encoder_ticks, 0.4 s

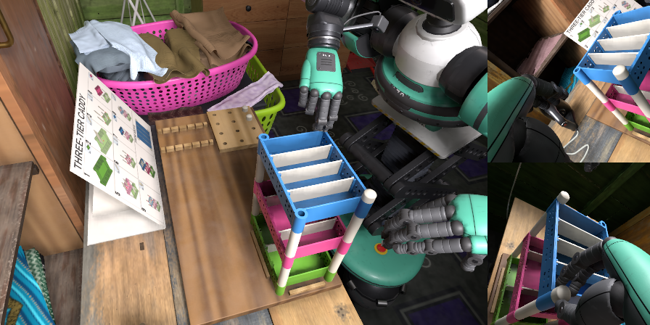R joints 130 35 -85 114 94 -60 25, 472 59 336, 5 5 -100, 50 86 7, 10, tips 15 34 123, 25 60 125, 6 58 124, -10 43 56, -22 42 51. L joints 46 70 13 103 104 -87 -26, 518 363 361, 18 -18 -97, -67 70 -25, 96, tips 15 12 123, 21 -106 124, 4 -106 125, -12 -107 122, -28 -104 102. Torso joints 89. Base. Camera 863 449 752, -34 -61 -72, -89 45 4
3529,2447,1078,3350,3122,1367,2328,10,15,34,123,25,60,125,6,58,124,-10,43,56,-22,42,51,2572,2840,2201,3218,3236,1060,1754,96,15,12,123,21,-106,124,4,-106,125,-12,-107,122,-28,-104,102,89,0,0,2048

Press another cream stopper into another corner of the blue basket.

3534,2442,1072,3349,3130,1363,2328,13,14,31,123,24,61,125,6,59,124,-10,43,56,-22,42,50,2573,2841,2202,3218,3236,1060,1754,96,15,12,123,21,-106,124,4,-106,125,-12,-107,122,-28,-104,102,89,0,0,2048
